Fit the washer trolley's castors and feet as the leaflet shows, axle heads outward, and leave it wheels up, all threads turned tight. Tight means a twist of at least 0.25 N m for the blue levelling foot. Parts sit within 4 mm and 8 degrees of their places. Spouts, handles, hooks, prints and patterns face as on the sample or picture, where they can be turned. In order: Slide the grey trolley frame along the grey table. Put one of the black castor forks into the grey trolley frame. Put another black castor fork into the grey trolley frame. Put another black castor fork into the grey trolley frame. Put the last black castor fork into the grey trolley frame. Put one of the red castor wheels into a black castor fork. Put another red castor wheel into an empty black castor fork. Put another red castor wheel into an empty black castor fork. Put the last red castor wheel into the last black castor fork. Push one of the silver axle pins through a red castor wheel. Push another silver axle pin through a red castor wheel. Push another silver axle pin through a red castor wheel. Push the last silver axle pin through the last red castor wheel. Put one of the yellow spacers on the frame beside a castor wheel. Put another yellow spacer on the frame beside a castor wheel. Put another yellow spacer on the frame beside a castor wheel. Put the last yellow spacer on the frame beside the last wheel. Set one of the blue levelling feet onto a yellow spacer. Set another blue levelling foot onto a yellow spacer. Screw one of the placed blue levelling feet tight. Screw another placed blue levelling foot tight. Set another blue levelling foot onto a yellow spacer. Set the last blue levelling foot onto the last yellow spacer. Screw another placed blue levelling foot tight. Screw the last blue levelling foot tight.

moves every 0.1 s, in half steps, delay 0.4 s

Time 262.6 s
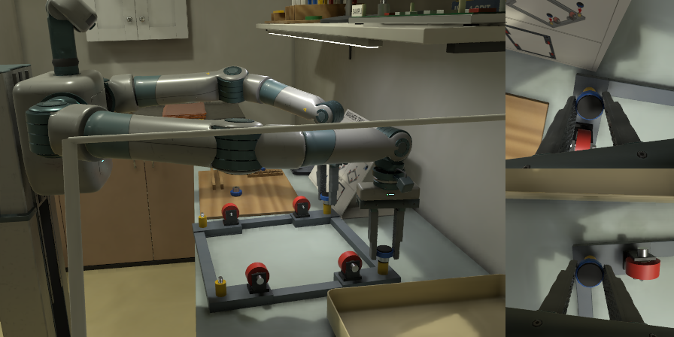C518 R573635499500600500401500510040e490559474 L554635593500600500540500409040e482550638

R496498504500636500500 L494498501500638500500
R496498504500636500500 L494498501500638500500
R496498504500636500500 L494498501500638500500
R496498504500636500500 L494498501500638500500
R496498504500636500500 L494498501500638500500
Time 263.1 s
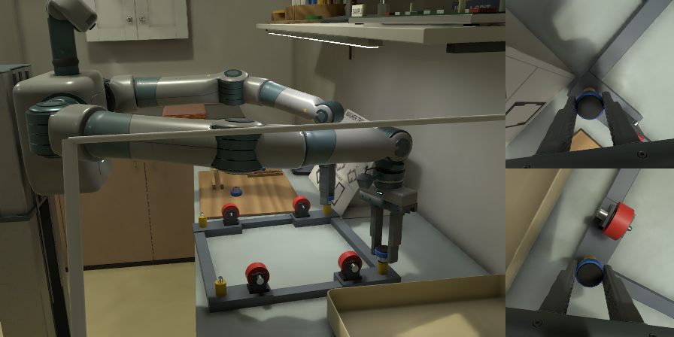C518 R573635499500600500448500586040e490559475 L554635593500600500451500413040e482552639

R496498504500636500500 L494498501500638500500
R496498504500636500500 L494498501500638500500
R496498504500636500500 L494498501500638500500
R496498504500636500500 L494498501500638500500
R496498504500636500500 L494498501500638500500e503506488
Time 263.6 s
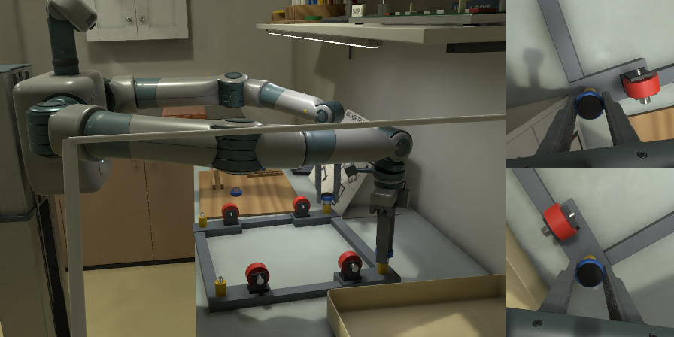C518 R573635499500600500555500584040e490559475 L554635593500600500400500508040e482554639

R496498504500636500500 L494498501500638500500
R496498504500636500500e506496517 L494498501500638500500
R496498504500636500500 L494498501500638500500
R496498504500630500500 L494498501500630500500
R496498504500592500500 L494498501500592500500
